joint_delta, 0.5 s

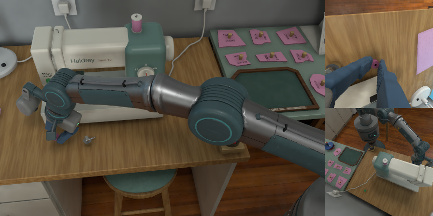R joints -9 73 35 1 52 89, 878 132 39, 34 6 -94, 93 15 34, 18. Torso joints 90. Camera 361 473 833, 27 -58 -77, -88 -47 4

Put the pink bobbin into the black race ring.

R500494497500509500492
